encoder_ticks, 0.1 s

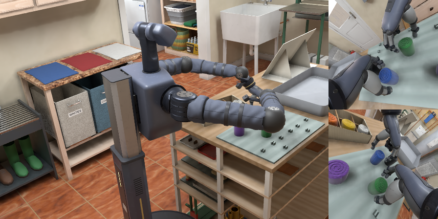R joints 84 52 -96 104 70 -45 23, 562 -169 80, 0 0 -100, 80 60 0, 67, tips 15 6 125, 23 88 126, 6 88 125, -10 40 66, -21 39 59. L joints 81 15 -89 71 83 -48 -2, 627 -46 80, 0 0 -100, -55 84 0, 67, tips 15 -6 125, 24 -88 125, 6 -88 125, -10 -40 66, -22 -39 59. Torso joints 672. Base. Camera -542 -1297 973, 39 80 -45, 87 -48 -9
3008,2644,950,3237,2842,1534,2310,67,15,6,125,23,88,126,6,88,125,-10,40,66,-21,39,59,2969,2222,1032,2851,2993,1498,2031,67,15,-6,125,24,-88,125,6,-88,125,-10,-40,66,-22,-39,59,672,0,0,2048

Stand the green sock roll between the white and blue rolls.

3008,2644,950,3237,2842,1534,2310,60,15,10,125,23,84,126,6,83,125,-10,41,65,-21,39,59,2969,2222,1033,2851,2993,1498,2031,58,15,-11,125,24,-83,125,6,-83,125,-10,-40,66,-22,-39,59,672,0,0,2048
